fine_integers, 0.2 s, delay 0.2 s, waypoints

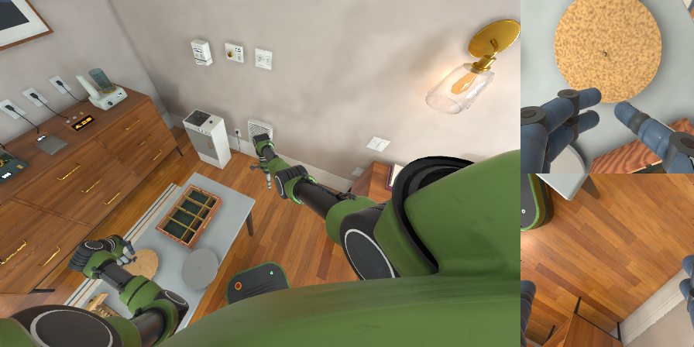R 600 -220 146, 0 0 -100, 100 0 0, 126, tips 0 -75 146, 12 74 147, -12 74 147. L 396 496 142, -17 -2 -98, 98 5 -17, 12, tips 0 15 146, 12 -14 146, -12 -14 147. Base. Camera 101 -22 1010, 51 -17 -84, -32 -95 0
60026,-22044,14554,-22201,-22199,17,12610,0,-7484,14559,1152,7362,14674,-1151,7362,14674,39597,49557,14184,-20806,-21932,2011,1195,0,1509,14562,1152,-1390,14643,-1152,-1402,14651,0,0,0

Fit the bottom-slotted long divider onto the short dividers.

60056,-22030,14523,-22206,-22205,9,12610,0,-7483,14560,1152,7360,14675,-1152,7360,14675,33626,60431,14039,-15553,-26104,2300,1120,0,1474,14546,1151,-1401,14639,-1152,-1414,14647,-5,8,-2
